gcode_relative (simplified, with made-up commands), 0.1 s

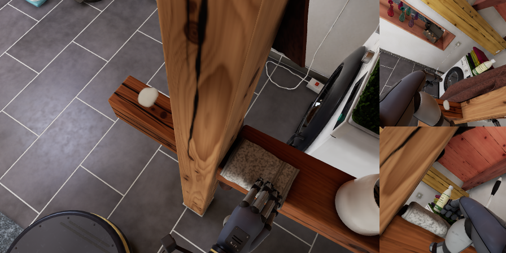R 496 -479 29, 78 -7 -62, 61 -14 78, 66, tips 15 7 125, 21 87 126, 4 88 125, -13 88 121, -28 90 109. L 544 106 297, -2 -93 -38, -96 -8 26, 96, tips 15 12 123, 21 -106 124, 4 -106 125, -13 -107 122, -28 -104 102. Camera 328 -416 676, 35 19 -92, 48 -88 0

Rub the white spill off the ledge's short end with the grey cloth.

T1 G91 G1 X7.4 Y0.5 Z-2.1 A-0.4 B0.1 C0.4 S66.0
